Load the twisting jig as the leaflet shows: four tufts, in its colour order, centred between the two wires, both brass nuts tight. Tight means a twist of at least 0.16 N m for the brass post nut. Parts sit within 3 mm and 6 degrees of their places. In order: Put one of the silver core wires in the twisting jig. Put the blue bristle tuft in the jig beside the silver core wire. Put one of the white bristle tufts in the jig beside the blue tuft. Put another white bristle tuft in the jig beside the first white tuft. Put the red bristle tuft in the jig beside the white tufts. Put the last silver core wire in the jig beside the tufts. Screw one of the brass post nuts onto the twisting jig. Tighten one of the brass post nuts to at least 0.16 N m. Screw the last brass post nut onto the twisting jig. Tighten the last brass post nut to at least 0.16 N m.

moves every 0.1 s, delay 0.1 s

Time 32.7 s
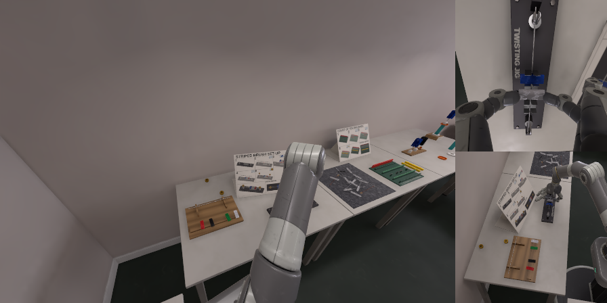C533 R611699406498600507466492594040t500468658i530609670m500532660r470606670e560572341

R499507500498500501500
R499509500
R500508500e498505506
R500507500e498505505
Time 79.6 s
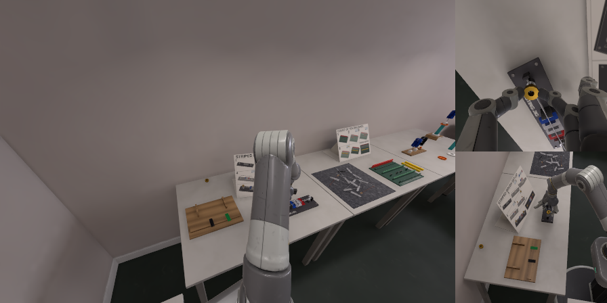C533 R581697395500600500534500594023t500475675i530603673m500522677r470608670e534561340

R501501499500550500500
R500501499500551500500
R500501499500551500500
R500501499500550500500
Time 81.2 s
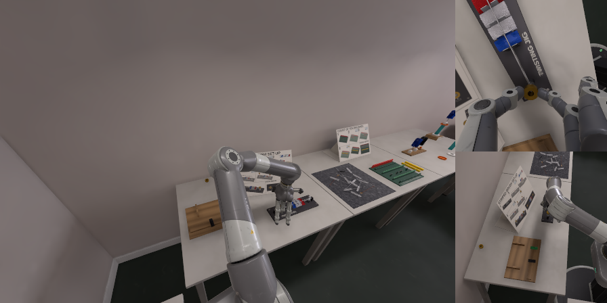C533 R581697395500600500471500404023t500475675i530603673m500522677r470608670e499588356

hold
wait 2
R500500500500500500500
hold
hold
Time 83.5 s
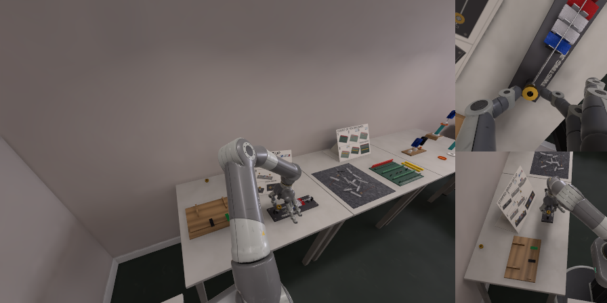C533 R581698395500600500585500448036t500469675i530614666m500528677r470611668e513573350

R500499500500449500500
R500500500500449500500i500505496r500507493
R500500500500448500500
R500499500500448500500r500505496
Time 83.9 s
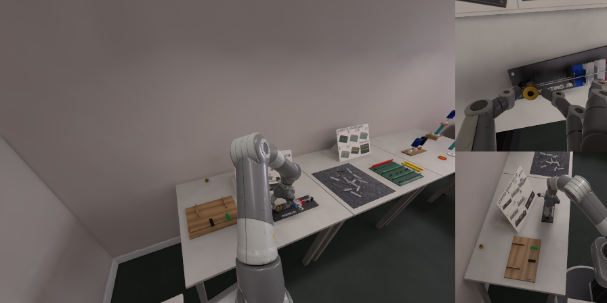C533 R581698395500600500597500526038t500469675i530619662m500530678r470620661e523566345

R500499500500448500500i500505495r500503497
R500500500500449500500e518492492
R500500500500449500500i500504496r500505496
R499500500500448500500i500503497r500503497
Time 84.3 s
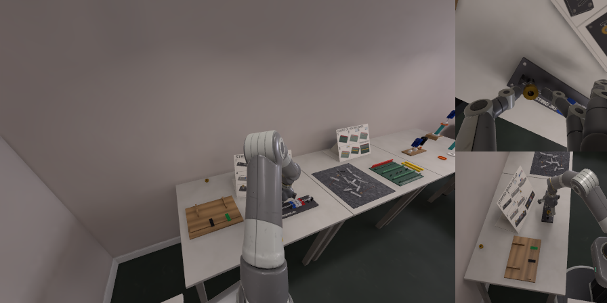C533 R581698395500600500548500588038t500469675i530620661m500530678r470620661e532562341

R500499500500448500500i500503497
R500500500500449500500r500505496
R500500500500449500500i500503497r500505496
R500500500499449500500i500503497
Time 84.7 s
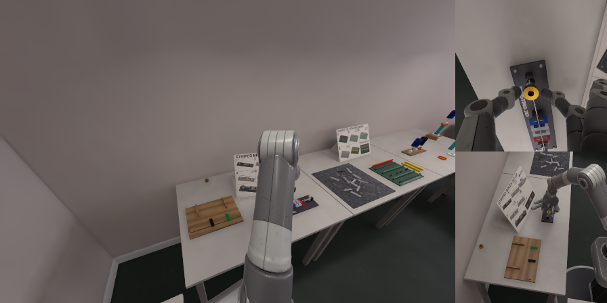C533 R581698396500600500480500598038t500469675i530619662m500530678r470621661e538560338

R500500499499448500500i500503497r500503497
R499500500500448500500i500503497
R500499500500449500500
R500499500500449500500
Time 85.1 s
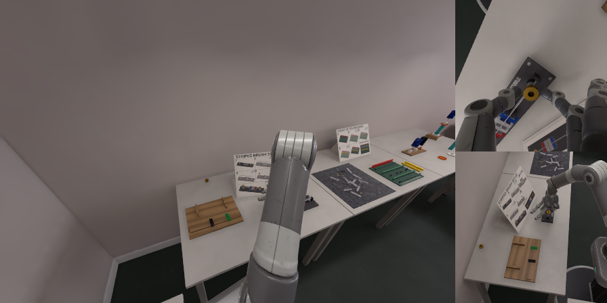C533 R581698395500600500410501544038t500469675i530616664m500530678r470625657e549558333

R500500500500448501500e515500493
R500501499500452500500
R500500499500471500500i500506495
R500500500500491500500
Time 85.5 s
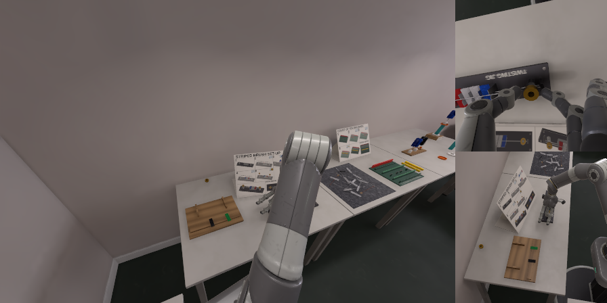C533 R580698395500600500402500482038t500469675i530616665m500530678r470625657e553558331

hold
Ri500505496
Rt500503501i500507494m500495500
R499499500t500504501m500494500
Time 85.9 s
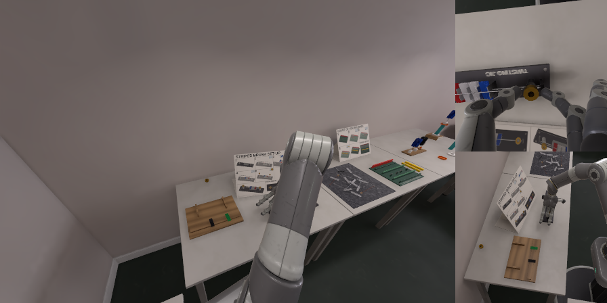C533 R581698395500600500402500479038t500469675i530620661m500530678r470625657e554558331

Rm500494500
R499500500t500505500i500501499m500495500
R500500500500501500500t500503499m500497499r500499501
R500500500t500506498i500498502m500491497r500496503
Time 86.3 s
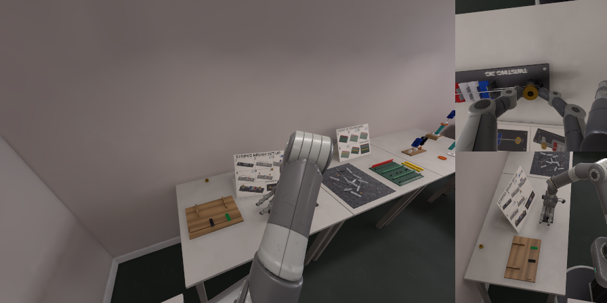C533 R580697395500600500402500480027t500473676i530624657m500523678r470625657e554558331

R500500500500501500500t500510497i500494505m500485495r500493506
R500500500500503500500t500512496i500492506m500483494r500492506
R500500500500507500500t500512496i500492506m500483494r500492506
R500500500500525500500i500492506r500492506
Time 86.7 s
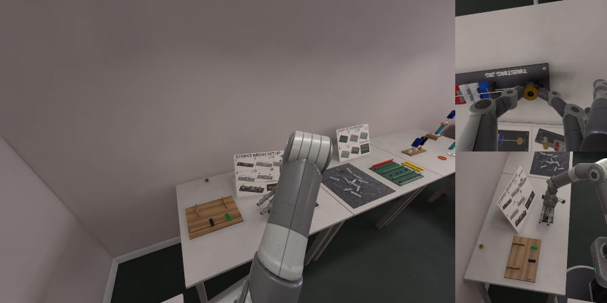C533 R580698395500600500401500486024t500475676i530616664m500521678r470616664e553558331

R500500500500543500500t500511497i500492505m500484495r500492505
R499500500500551500500t500510497i500492505r500492505
R499500500500552500500i500492505m500485495r500492505
R500500500500552500500i500492505r500492505
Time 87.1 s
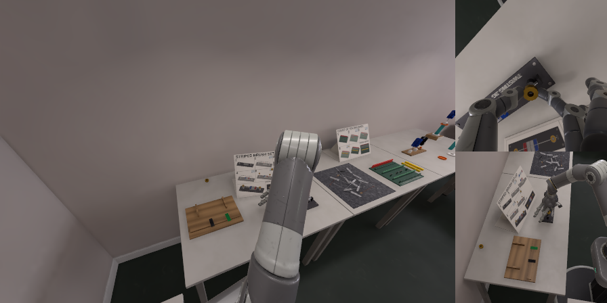C533 R580698396500600500417500555024t500475676i530607670m500521678r470606670e547559334

R500500500500552500500t500509497i500492505m500486495r500492505
R500500500500552500500i500492504m500487495r500491504
R500500500500552500500m500487496
R500500500500552500500m500488496r500496502
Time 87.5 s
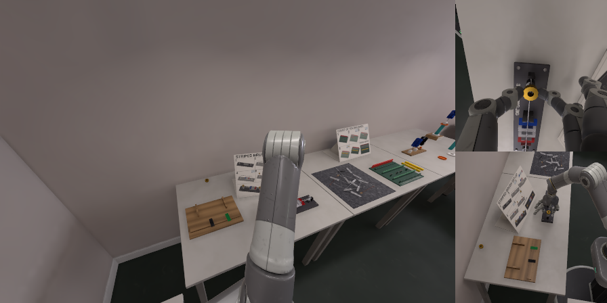C533 R580698396500600500483500599024t500475676i530597675m500522678r470596676e539560338

R500500500500551500500i500497501e478506510
R500500500500551500500
R500500500500552500500
R500500499500552500500
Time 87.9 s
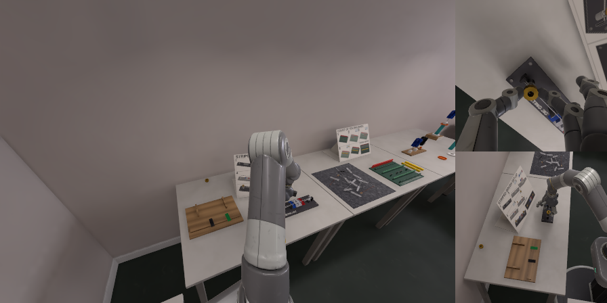C533 R581698396500600500559500581024t500475676i530595676m500522678r470595676e530563342

R499500499500552500500
R499500499500552500500
R500500500500552500500
R500500500499551500500
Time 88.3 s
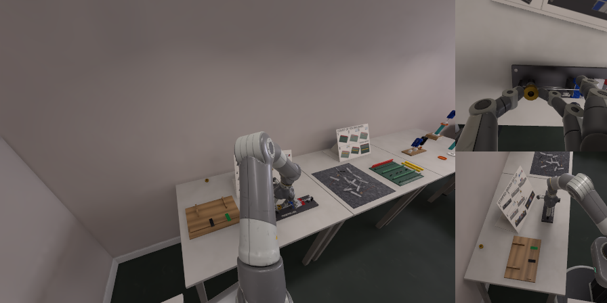C533 R581698396500600500599500513024t500475676i530594676m500522678r470595676e521567346

R500500499500551500500
R499500499500552500500
R499500499500552500500
R499500500500552500500
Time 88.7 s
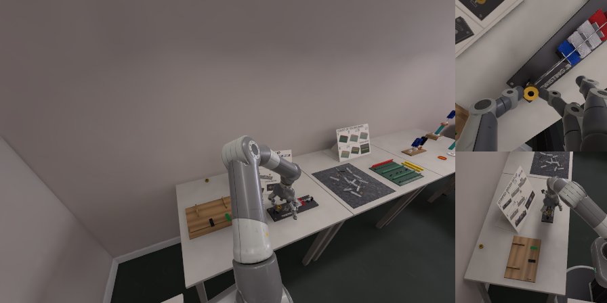C533 R580698395500600500578500437024t500475676i530594676m500522678r470595676e512574350

R499500499500552500500e477523511
R499500499500552500500
R499500500500551500500
R499500500500551500500
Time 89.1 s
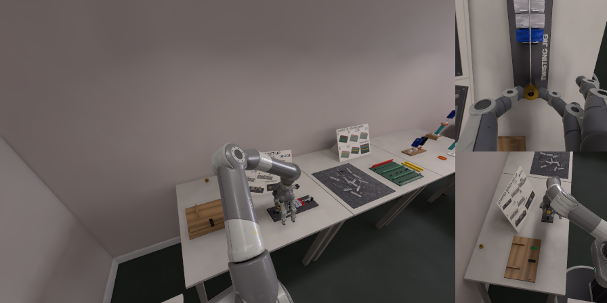C533 R580698395500600500509500400024t500475676i530594676m500522678r470595676e502584354

R500500500500548500500
R499500500500530500500
hold
hold
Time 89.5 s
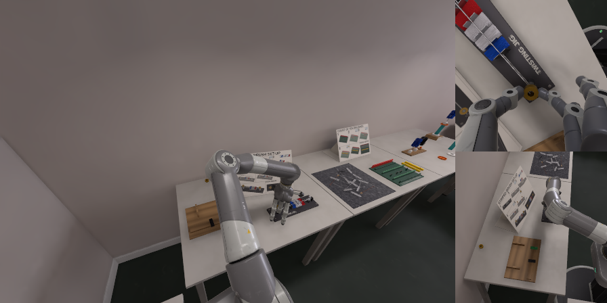C533 R580698395500600500463500407024t500475676i530594676m500522678r470595676e498591356

hold
Rt500504499m500493498
R500500499500498500500t500499500m500499500
R500500499500497500500t500498500m500501500
R500500500500493500500t500498500m500503500
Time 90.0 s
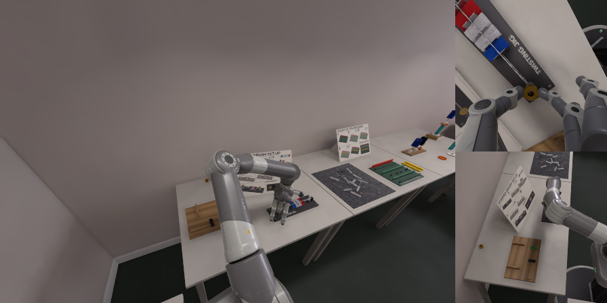C533 R580698395500600500464500407026t500473676i530594676m500522678r470595676e498590356

R500500500500475500500t500497500m500504500
R500500500500457500500t500495500i500509496m500506500r500509496
R501499500500450500500t500497500i500517491r500517491
R501499500500448500500t500498500i500517490r500521487
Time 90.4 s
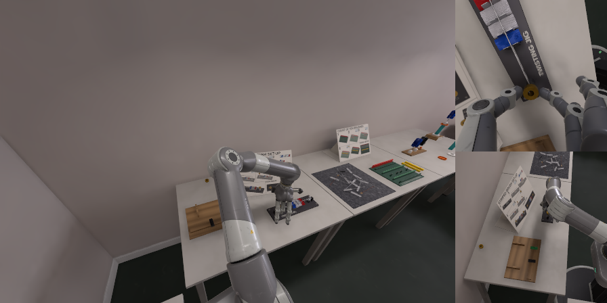C533 R580698395500600500510500401035t500470676i530599674m500528678r470600674e504583354

R500499500500448500500i500516489r500518487
R500500500500449500500i500514490
R500500500500449500500i500510492r500508493
R500499500500449500500i500506495
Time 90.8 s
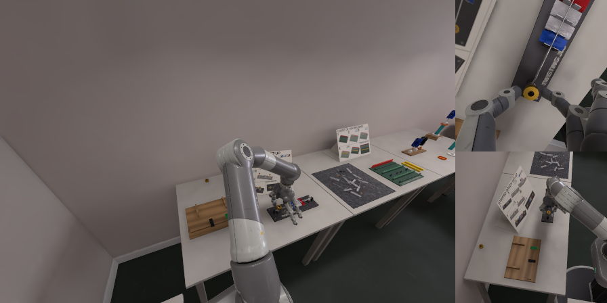C533 R581698395500600500579500438038t500469676i530621660m500529678r470620661e513573350

R500499500500449500500r500503497e519485491
R500500500500449500500
R500500500500449500500i500505496
R500499500500449500500
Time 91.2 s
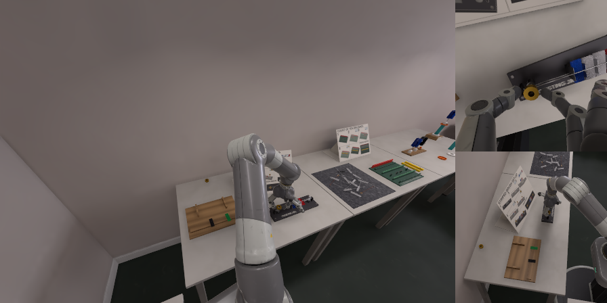C533 R581698396500600500600500503038t500469676i530621660m500529678r470624657e519568347

R500499500500449500500i500503497
R500500500500449500500
R500500500500449500500
R500500500499449500500
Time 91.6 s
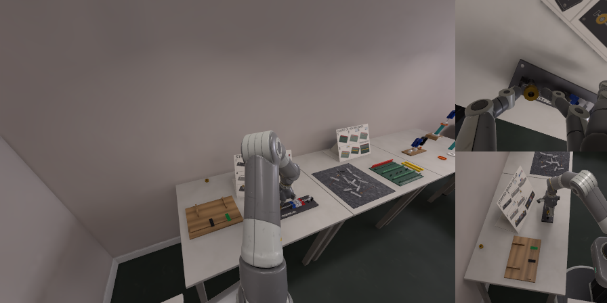C533 R580698396500600500559499580038t500469676i530625657m500530678r470624657e531562341

R500499500499449500500
R500500500500449501500
R500500500500449501500
R500499500500449500500e514497493
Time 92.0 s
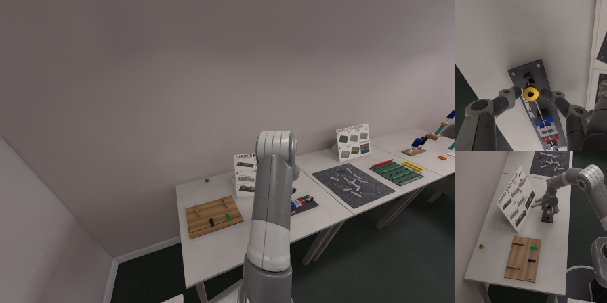C533 R580698396500600500494500600038t500469676i530625657m500530678r470624657e538560338

R499500500500449500500
R499500499500449500500
R501500499500450500500
R500500500500450500500
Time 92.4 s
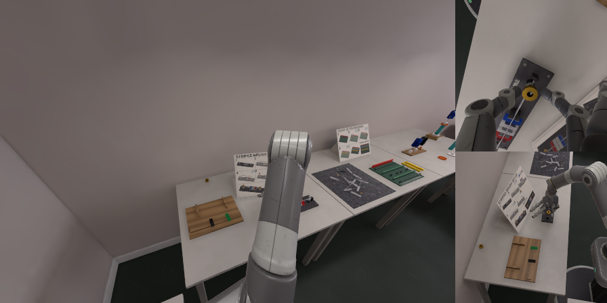C533 R580698395500600500418500557038t500469676i530625657m500530678r470624657e547559334

R499500500500449500500
R500499500500452500500
R501499500500471500500
R500500500500491500500
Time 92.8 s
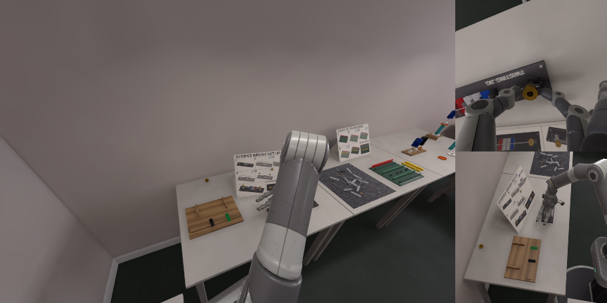C533 R580698396500600500401500488038t500469676i530625657m500530678r470624657e554558331

hold
hold
Rt500505500m500495500
R500500500500501500500
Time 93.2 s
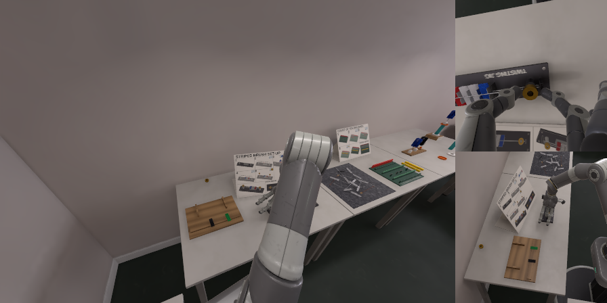C533 R580698396500600500401500485036t500469676i530625657m500529678r470624657e554558331

Rt500505500m500495500
R500500500500501500500t500501500m500498500
Rt500504499i500497502m500495498r500498502
R500500500500502500500t500508497i500493506m500489496r500496504
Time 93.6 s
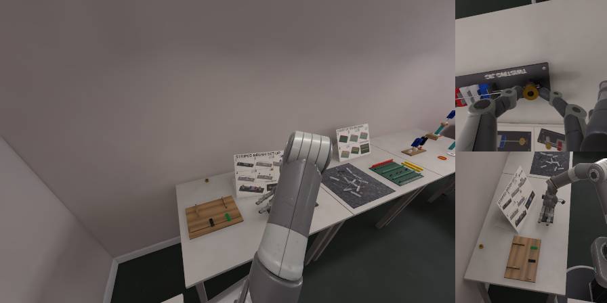C533 R580698396500600500401500486029t500472676i530625657m500525678r470624657e554558331

R500500500500503500500t500512496i500493506m500483494r500493506
R500500500500507500500t500511496i500492506r500492506
R500499500500524500500t500512496i500492506r500492506
R500499500500542500500i500492506m500484495r500492506
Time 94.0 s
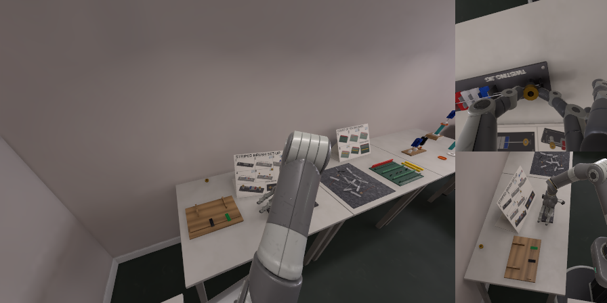C533 R580698396500600500400500505026t500474675i530615665m500523677r470615664e552559332

R499499500500550500500i500492505r500492505
R499499500500552500500i500492505r500492505
R500500500500552500500i500492505r500492505
R499500500500551500500i500492505m500484494r500492505e479502509
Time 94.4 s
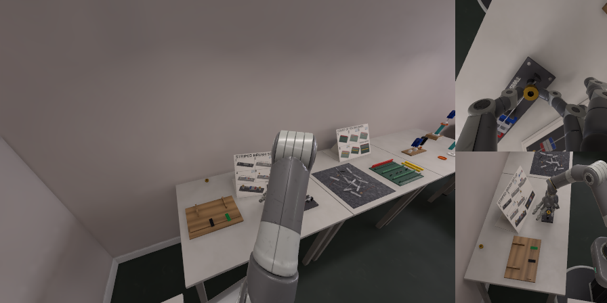C533 R580698396500600500433500575025t500474675i530605671m500523678r470606671e545559335

R499499500500551500500i500492504r500492504
R499500500500551500500r500493504
R500500500500551500500i500496502r500494503
R500499500500551500500i500497501
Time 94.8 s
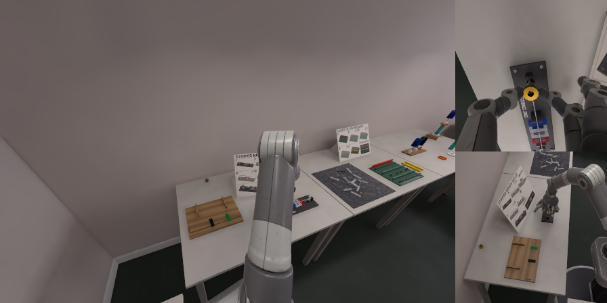C533 R580698396500600500507500600025t500474675i530597675m500523677r470597676e536561339

R499500500500551500500
R499500500500551500500
R499499500500551500500
R499500500500551500500
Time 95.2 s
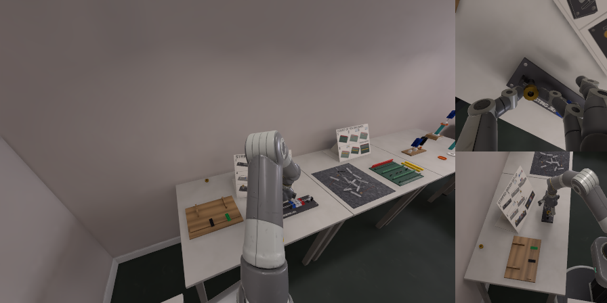C533 R581698396500600500569500572025t500474675i530594676m500523678r470595676e530563342

R500500499499551500500
R499499500500552500500e476514511
R499500500500552500500
R499500499500551500500
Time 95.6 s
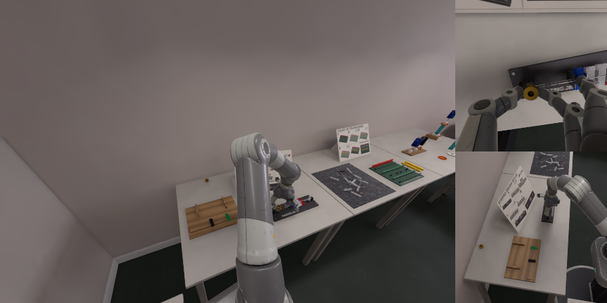C533 R581698395500600500600500490025t500474675i530595676m500523678r470595676e518569347

R500500500500551500500
R500500500500551500500
R500500500500551500500
R500500499500551500500
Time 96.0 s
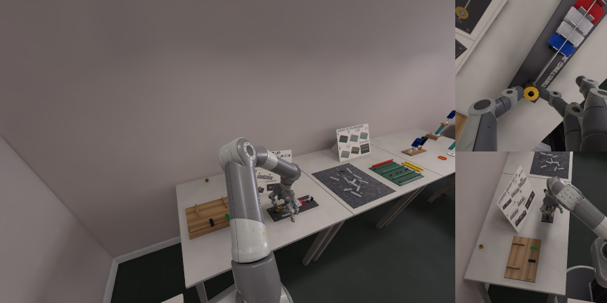C533 R581698395500600500563500422025t500474675i530595676m500523678r470595676e509577352

R500500499500551500500
R499500500500551500500
R499500500500551500500
R500500499500548500500e483525508
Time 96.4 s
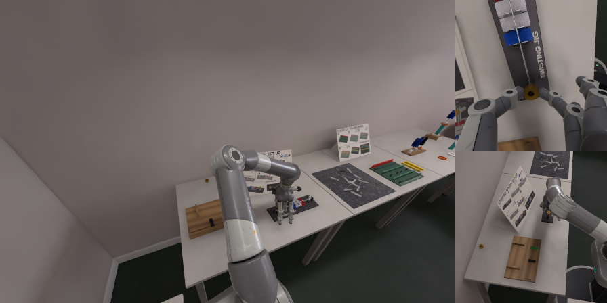C533 R580698395500600500488500401025t500474675i530595676m500522677r470595676e500587355

R500499499500529500500
R501499499500509500500
R501500499500501500500
hold
